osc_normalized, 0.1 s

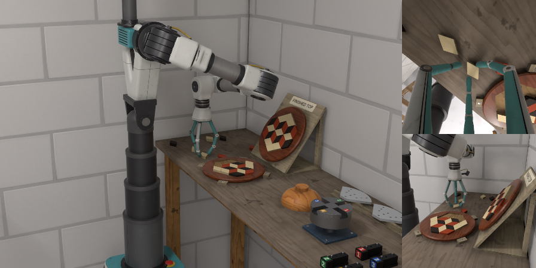R 295 72 818, -1 1 -100, 32 -95 -1, 42, tips 0 -28 199, 24 14 199, -23 13 199. Base. Camera -618 -1912 1596, 40 87 -30, 91 -42 0

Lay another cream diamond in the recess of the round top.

[0.000, 0.000, 0.000, 0.000, 0.000, 0.000, 0.52, 0.000, 0.000, 0.000, 0.000, 0.000, 0.000, 0.000, 0.000, 0.000, 0.000, 0.000, 0.000]
